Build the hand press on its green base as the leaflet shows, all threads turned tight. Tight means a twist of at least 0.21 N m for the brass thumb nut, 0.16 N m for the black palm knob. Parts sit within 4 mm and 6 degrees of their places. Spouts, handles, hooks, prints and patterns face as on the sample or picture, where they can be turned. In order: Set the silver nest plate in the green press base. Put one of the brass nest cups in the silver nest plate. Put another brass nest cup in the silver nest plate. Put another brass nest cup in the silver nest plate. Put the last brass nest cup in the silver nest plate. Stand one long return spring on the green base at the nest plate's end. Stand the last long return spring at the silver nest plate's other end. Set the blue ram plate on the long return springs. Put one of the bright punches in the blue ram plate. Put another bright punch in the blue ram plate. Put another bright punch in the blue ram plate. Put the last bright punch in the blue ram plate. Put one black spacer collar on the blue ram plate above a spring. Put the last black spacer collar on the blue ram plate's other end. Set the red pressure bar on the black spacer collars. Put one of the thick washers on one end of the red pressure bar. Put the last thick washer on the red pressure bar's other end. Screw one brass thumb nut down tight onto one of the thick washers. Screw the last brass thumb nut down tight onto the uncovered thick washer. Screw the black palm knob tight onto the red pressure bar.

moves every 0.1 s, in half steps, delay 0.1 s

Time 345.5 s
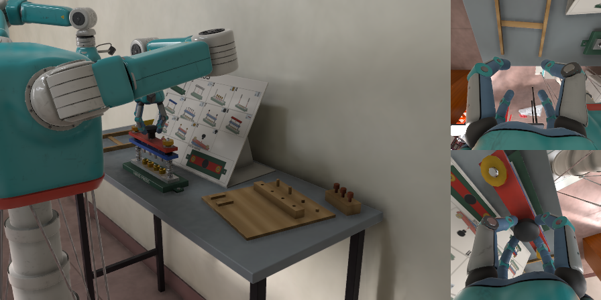C519 R449592563500600500416500555042t500472623i529500623m500528623r473500623e495532508 L390573631500600500599500487067t500540623i540500623m500460623r459500623e317515635

Ri503500500m500503500r497500500
Rr497500500
R498496500500494500500t500499500m500501500r498500500
R498496500500456500500t500499500m500501500r498500500
R500498498500418500500
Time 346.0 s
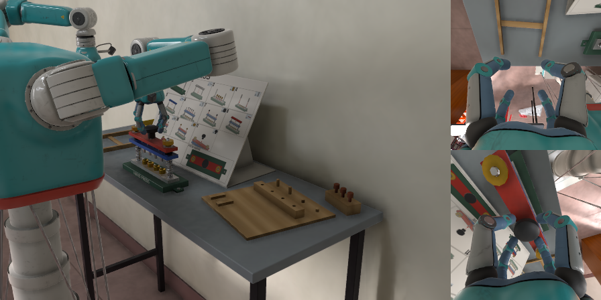C519 R449591563500600500409500542048t500469623i531500623m500531623r470500623e495532508 L390573631500600500599500487067t500540623i540500623m500460623r459500623e317515635

R500500498500402500500
R500498498502398500500
R498496500502396500500
R498496500500396500500
R500498498500396498500
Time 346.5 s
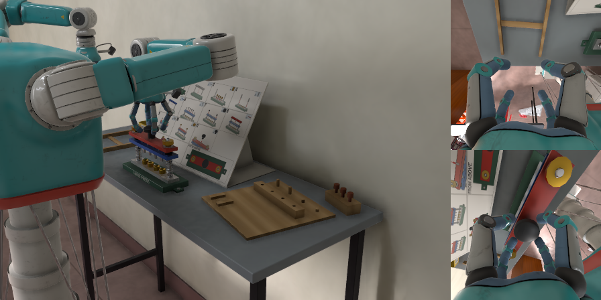C519 R449592563500600500414500450049t500469623i531500623m500531623r469500623e495535508 L390573631500600500599500487067t500540623i540500623m500460623r459500623e317515635

R500498498500398498500
R500498498500398500500
R498498500500396500500
R498498500500396500500
R498498498500398500500
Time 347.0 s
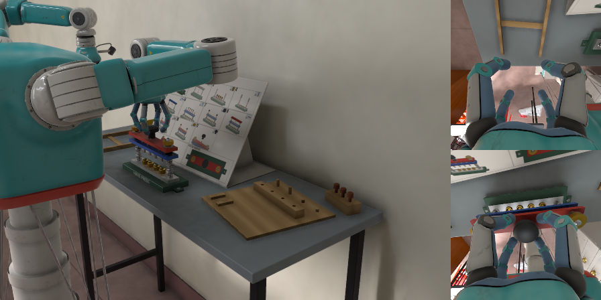C519 R449592563500600500494500400049t500469623i531500623m500531623r469500623e495537508 L390573631500600500599500487067t500540623i540500623m500460623r459500623e317515635

R500498498500398500500
R500496498500396500500
R500496498500396500500
R498498500500396500500
R498498500500396500500
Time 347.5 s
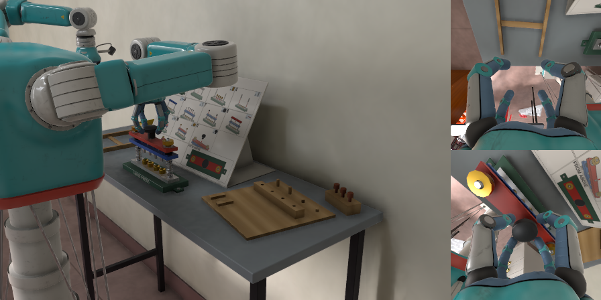C519 R449592563500600500580500440049t500469623i531500623m500531623r469500623e496539508 L390573631500600500599500487067t500540623i540500623m500460623r459500623e317515635

R500498498500398500500
R500498498500398500500
R500498498500396500500
R498498498500396500500
R498496498500398500500
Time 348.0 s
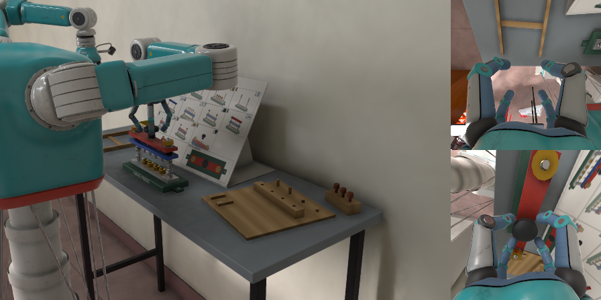C519 R449592563500600500594500533049t500469623i531500623m500531623r469500623e496540508 L390573631500600500599500487067t500540623i540500623m500460623r459500623e317515635

R500496500500398500500
R500498500500396500500
R498498500500396500500
R498498498500398500500
R500498498500398500500
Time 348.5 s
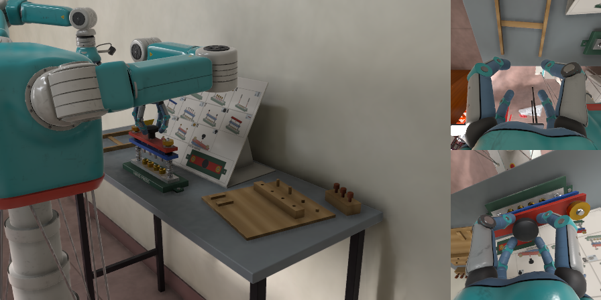C519 R449592563500600500516500599049t500469623i531500623m500531623r469500623e496541508 L390573631500600500599500487067t500540623i540500623m500460623r459500623e317515635

R500496500500396500500
R500496500500396500500
R498498498500404500500t500504500i496500500m500496500r503500500
R500500498500440500500t500510500i495500500m500495500r509500500
Rt500505500i495500500m500495500
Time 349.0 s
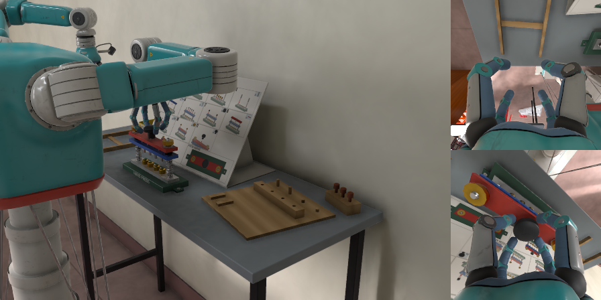C519 R449592563500600500444500583043t500473623i529500623m500529623r472500623e496542508 L390573631500600500599500487067t500540623i540500623m500460623r459500623e317515635

Rt500505500i495500500m500495500r504500500
R498498500500508498500t500499500i499500500m500495500
R498498500500544498500t500504498i495500498m500495498r504500498
R500498500502582500500t500509497i488500496m500489496r511500496
R500498498502600500500t500511496i486500495m500488495r513500495
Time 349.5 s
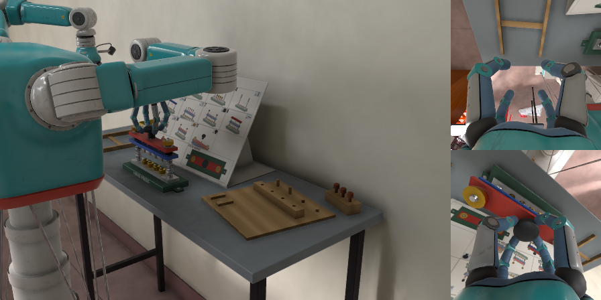C519 R449592563500600500472500596037t500475623i527500623m500525623r476500622e496542508 L390573631500600500599500487067t500540623i540500623m500460623r459500623e317515635

R500498500500604500500t500511496i486500495m500488495r513500495
R498498500500604500500t500511496i485500495m500486495r513500495
R498498500500602500500t500512495i484500494m500486494r514500494
R498498500502602500500t500513495i483499493m500484493r516499493
R500498502502604500500r517499493
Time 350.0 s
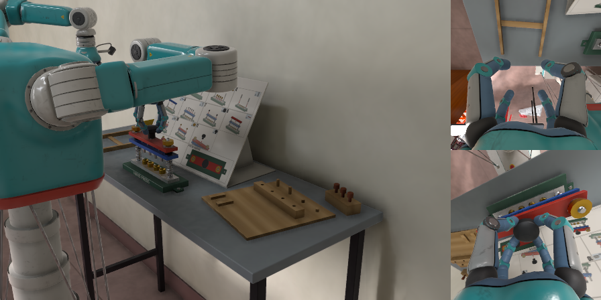C519 R449592563500600500564500577036t500475623i526500623m500525623r477500622e496541508 L390573631500600500599500487067t500540623i540500623m500460623r459500623e317515635

R500498502500604500500i483499493r517499493
R500498502500604500500i483499493r517499493
R500498502502604500500
R500496502502604500500
R500496502500604500500
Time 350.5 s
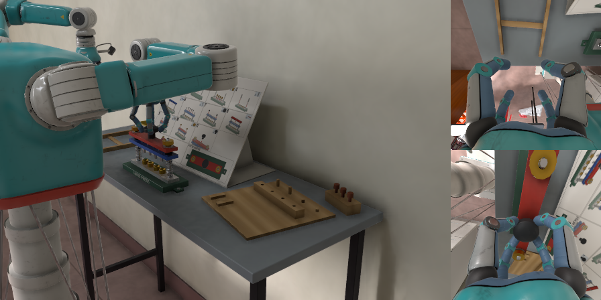C519 R449592563500600500598500479036t500475623i526500623m500525623r477500622e496540508 L390573631500600500599500487067t500540623i540500623m500460623r459500623e317515635

R500498502500604498500
R502498502500602498500t500513494i483499493r517499493
R502496502502602500500i483499493r517499493
R502496502502604500500i483498493r517498493
R502496502500604498500i483498493r517498493
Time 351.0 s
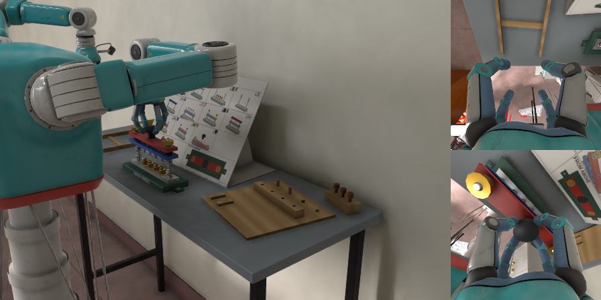C519 R448592563500600500537500407036t500476623i526500623m500525623r476500622e496538508 L390573631500600500599500487067t500540623i540500623m500460623r459500623e317515635

R502496502500604498500i483498493r517498493
R502496502500604498500i483498493m499484493r517498493
R504496499500604500500t500513495i483498493m499483493r517498493
R502496500500604500500i483498493m499483493r517498493
R502496500500604498500i483498493m499484493r517498493
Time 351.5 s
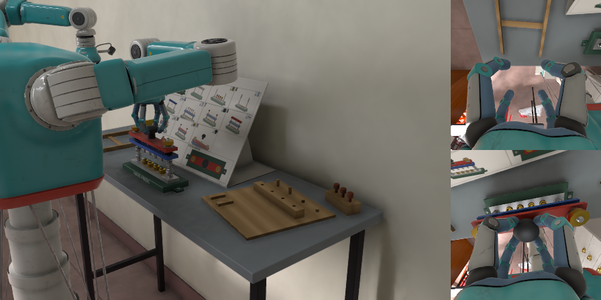C519 R449592563500600500451500413036t500476623i526500623m500525623r477500622e496537508 L390573631500600500599500487067t500540623i540500623m500460623r459500623e317515635

R502496500500604498500i483498493m499483493r517498493
R502496500500604500500i483498493m499483493r517498493
R502496498500604500500i483498493m499483493r517498493
R502496498500602500500i483498493m499483493r517498493
R502496498500602500500i483498493m499483493r517498493
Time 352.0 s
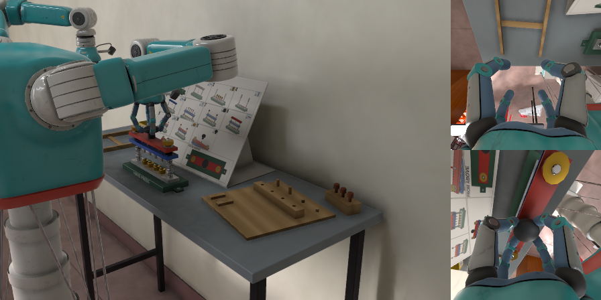C519 R449592563500600500400500502036t500476623i526500623m500525623r477500622e495535508 L390573631500600500599500487067t500540623i540500623m500460623r459500623e317515635

R500496498500604500500i483498493m499483493r517498493
R500496498500598500500i483498493m499483493r517498493
R500496498500560500500i483498493m499483493r517498493
Ri483498493m499483493r517498493
Ri483497493m499483493r517498493
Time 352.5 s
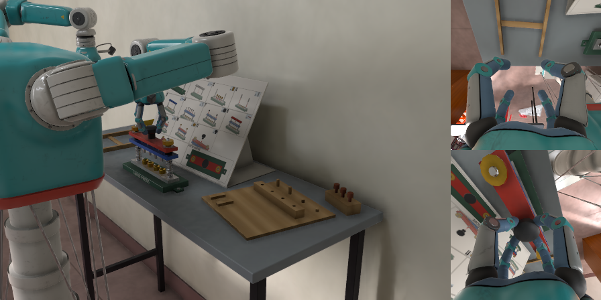C519 R449592563500600500417500555036t500476623i526500623m500525623r477500622e495533508 L390573631500600500599500487067t500540623i540500623m500460623r459500623e317515635

R500496500500500500500i483497493m499483493r517497493
Rt500510496i487498495m499487495r513498495
Rt500503499i495499499m500496499r504499499
Rt500499500i501500500m500501500r499500500
Rt500498500i502500500m500502500r498500500
Rt500497500i503500500m500503500r497500500
Rt500496500i503500500m500504500r496500500
Rt500496500i504500500m500504500r495500500
R498498498t500497500i502500500r495500500
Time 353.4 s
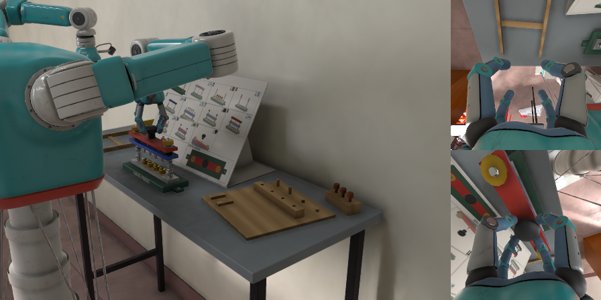C519 R449592563500600500417500555046t500471623i531500623m500530623r472500623e495533508 L390573631500600500599500487067t500540623i540500623m500460623r459500623e317515635

hold
Rt500499500
R498498498500492500500
R498498498500456500500
R500496498500418500500
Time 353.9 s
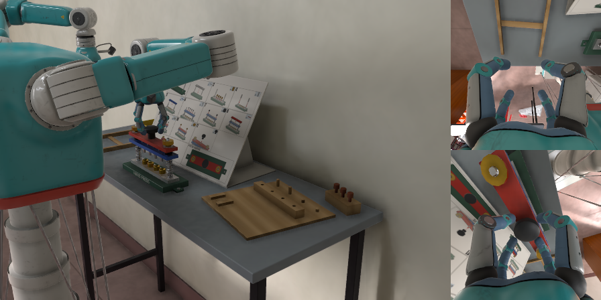C519 R449592563500600500413500549049t500469623i532500623m500531623r469500623e495533508 L390573631500600500599500487067t500540623i540500623m500460623r459500623e317515635

R500496498500402500500
R500498500500398498500
R498498500500396498500
R498498498500396500500
R500498498500398500500
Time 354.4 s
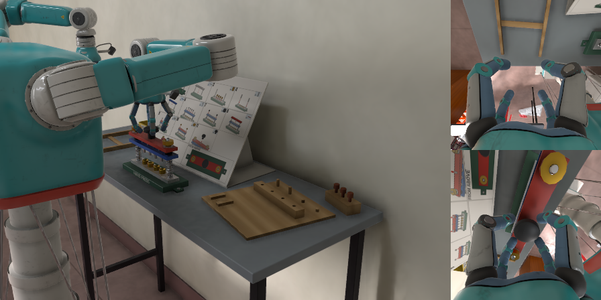C519 R449592563500600500409500458049t500469623i532500623m500531623r469500623e495535508 L390573631500600500599500487067t500540623i540500623m500460623r459500623e317515635

R500498498500398500500
R498498500500396500500
R498498500500396500500
R500496498500396500500
R500496498500396500500
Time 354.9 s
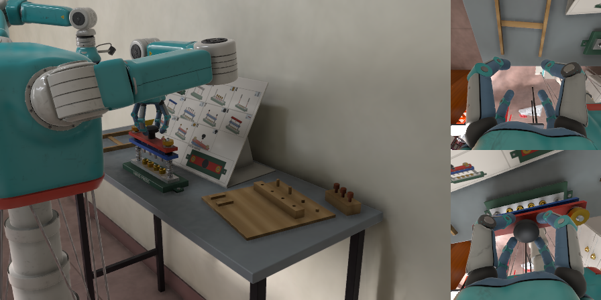C519 R449592563500600500494500400049t500469623i532500623m500531623r469500623e496537508 L390573631500600500599500487067t500540623i540500623m500460623r459500623e317515635

R500498498500398500500
R498498500500398500500
R498498500500396500500
R500498498500396500500
R500498498500398500500
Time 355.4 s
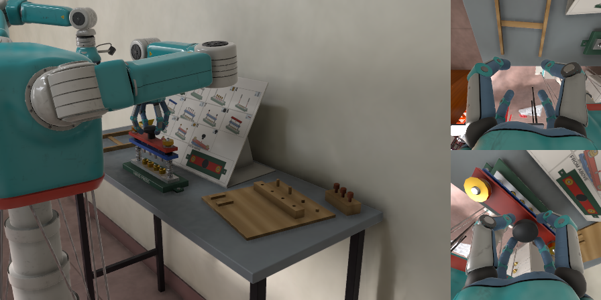C519 R449592563500600500580500440049t500469623i532500623m500531623r469500623e496539508 L390573631500600500599500487067t500540623i540500623m500460623r459500623e317515635

R500496498500398500500
R498496500500396500500
R498498500500396500500
R500498498500396500500
R500498498500396500500
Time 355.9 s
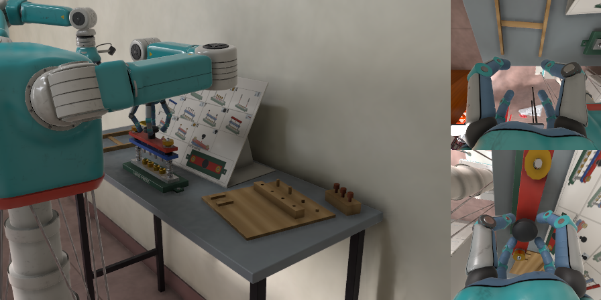C519 R449592563500600500597500524049t500469623i532500623m500531623r469500623e496540508 L390573631500600500599500487067t500540623i540500623m500460623r459500623e317515635

R500498498500398500500
R498498500500398500500
R498496500500396500500
R500496498500396500500
R500498498500398500500
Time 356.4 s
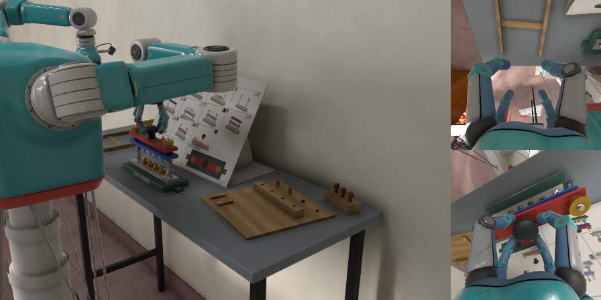C519 R449592563500600500525500597049t500469623i532500623m500531623r469500623e496541508 L390573631500600500599500487067t500540623i540500623m500460623r459500623e317515635

R500498500500396500500
R498498500500396500500
R498498498500404500500t500504500i495500500m500496500r504500500
R500498498500440500500t500505500m500495500r510500500
Rt500505500i494500500m500495500r507500500
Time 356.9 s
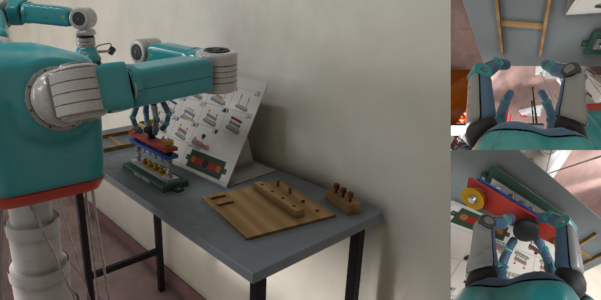C519 R449592563500600500444500583044t500472623i529500623m500529623r472500623e496542508 L390573631500600500599500487067t500540623i540500623m500460623r459500623e317515635

Rt500505500i494500500m500495500
R500500498500508500500t500505500i499500500m500495500
R500500498500544500500t500501500i497500499m500498500r502500500
R500498500500582498500t500505498i490500496m500491497r509500497
R498498500500600498500t500510495i482500493m500484493r516500493
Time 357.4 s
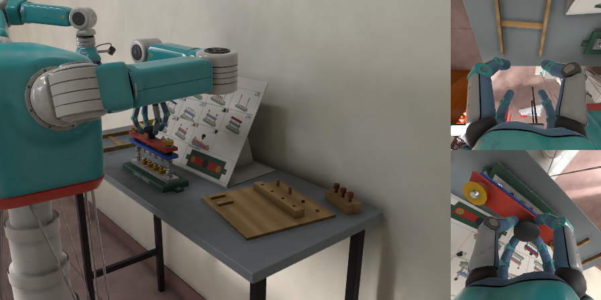C519 R449592563500600500472500596038t500474624i527500624m500526624r476500623e496542508 L390573631500600500599500487067t500540623i540500623m500460623r459500623e317515635

R498500500500604500500t500511495i482500493m500484493r516500493
R500498500500604500500t500509496i486500495m500488495r512500495
R500498500500604500500t500510496i484500494m500487495r514500495
R498498500502604500500t500511496i482500493m500485494r516500494
R498498500502604500500t500513495i481500492m500483493r518500492
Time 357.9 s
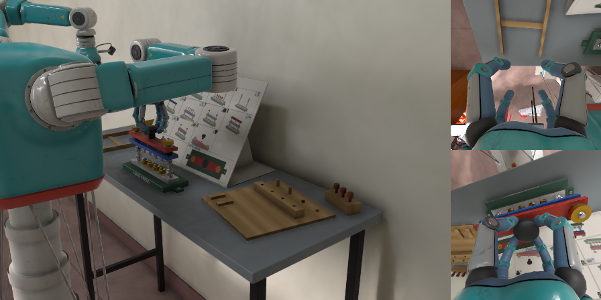C519 R449592563500600499556500583036t500475623i526500623m500525623r477500623e496541508 L390573631500600500599500487067t500540623i540500623m500460623r459500623e317515635

R500498502500602500500
R500498502500602500500
R500498502502604500500
R500498502502604500500
R500498502500604500500
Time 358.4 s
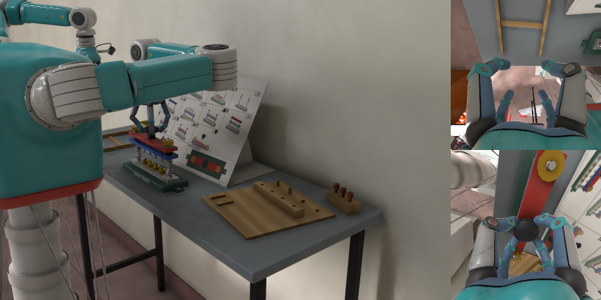C519 R449592563500600500599500489036t500475623i526500623m500524623r477500623e496540508 L390573631500600500599500487067t500540623i540500623m500460623r459500623e317515635

R500498502500604500500
R500498502500604498500
R502498502500604498500
R502496502502604500500
R502496502502604500500
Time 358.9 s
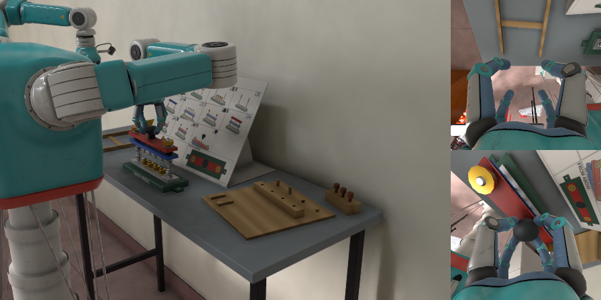C519 R449592563500600499554499416036t500475623i526500623m500524623r477500623e496539508 L390573631500600500599500487067t500540623i540500623m500460623r459500623e317515635

R502498502500602498500
R502498502500602498500
R502496502500604500500
R504496499500604500500
R502496500500604498500
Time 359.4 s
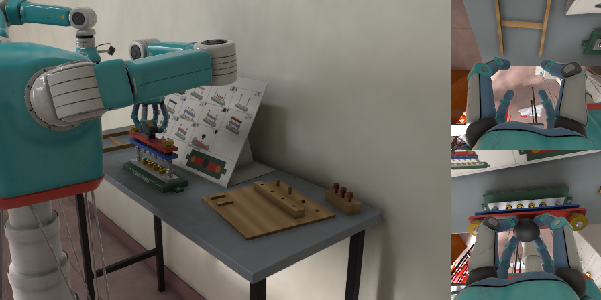C519 R449592563499600500461499408036t500476623i526500623m500525623r477500623e496537508 L390573631500600500599500487067t500540623i540500623m500460623r459500623e317515635

R502496500500604498500
R502496500500604500500
R502496500500604500500
R502496500500604498500
R502496498500604498500
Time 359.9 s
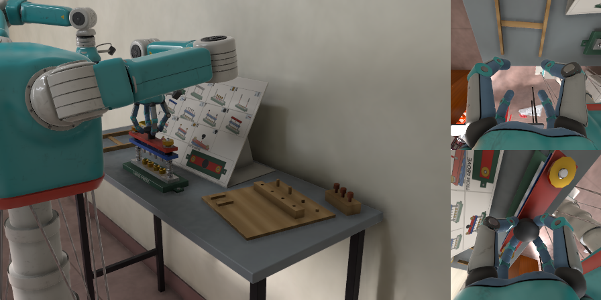C519 R449592563500600500400500492036t500476623i526500623m500525623r477500623e495535508 L390573631500600500599500487067t500540623i540500623m500460623r459500623e317515635

R502496498500604500500
R500496498500596500500
R500496498500560500500
Rt500510496i484499494m499485494r515499494
Rt500508497i487499496m499488495r513499495
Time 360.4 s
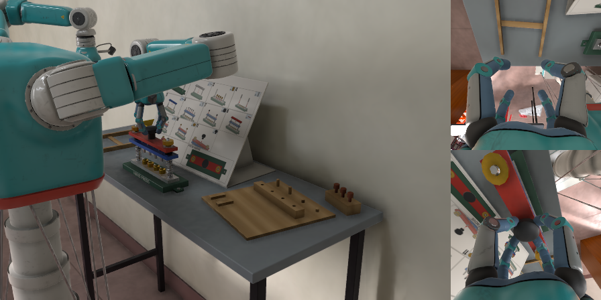C519 R449592563500600500416500555036t500476623i526500623m500525623r477500623e495533508 L390573631500600500599500487067t500540623i540500623m500460623r459500623e317515635

Ri487499495m499488495r513499495
Rt500506498i490499497m499491497r510499497
Rt500502499i496500499m500497499r503500499
Rt500499500i501500500m500501500r499500500
Rt500498500i502500500m500502500r498500500
Rt500497500i503500500m500503500r497500500
Rt500496500i504500500m500504500r496500500
Rt500496500m500504500r495500500
hold
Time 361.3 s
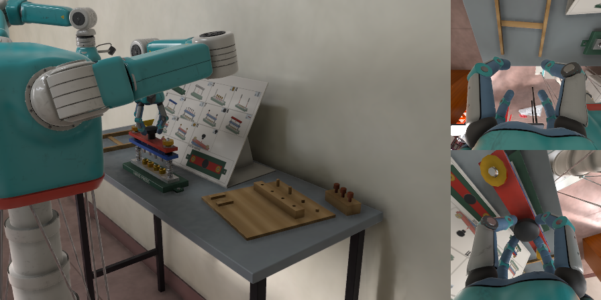C519 R449592563500600500416500554045t500471623i530500624m500529623r472500623e495533508 L390573631500600500599500487067t500540623i540500623m500460623r459500623e317515635

Rr497500500
hold
R500498500500494500500
R500498500500458500500
R498498498500418500500
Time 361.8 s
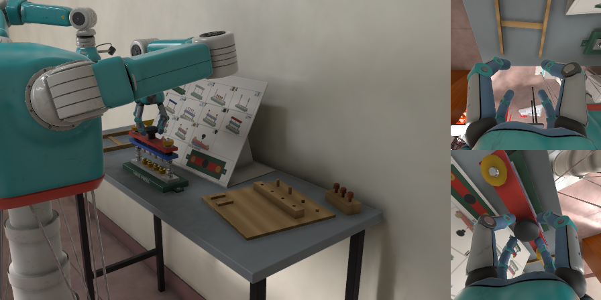C519 R449592563500600500410500543049t500469623i532500624m500531623r469500623e495534508 L390573631500600500599500487067t500540623i540500623m500460623r459500623e317515635

R498498498500400500500
R500498498500396500500
R500496500502396500500
R498496500502398500500
R498498498500398500500
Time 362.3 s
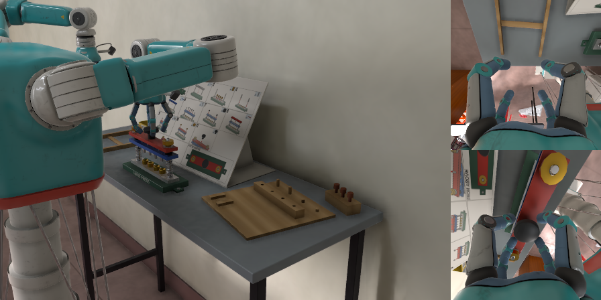C519 R449592563500600500409500458049t500469623i532500624m500531623r469500623e496536508 L390573631500600500599500487067t500540623i540500623m500460623r459500623e317515635

R500498498500396500500
R500498500500396500500
R498498498500398500500
R498498498500398500500
R500496498500396500500
